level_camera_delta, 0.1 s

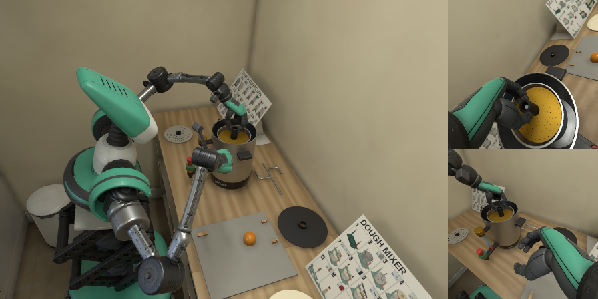R -1 702 768, -35 81 47, 86 8 50, 31, tips 15 24 125, 24 69 126, 6 70 126, -10 40 66, -22 39 60. L 93 754 1053, -2 100 -5, -98 -1 19, 22, tips 16 -27 124, 24 -65 126, 6 -63 125, -10 -43 56, -22 -42 51. Base. Camera 1034, 4 64 77, 100 -6 0

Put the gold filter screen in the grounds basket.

R500500500500500500499t500500500i500500500m500499500r500500500l501500500 L499508500500500500485t502487497i499507498m500505498r500501500l501501501 B500500500
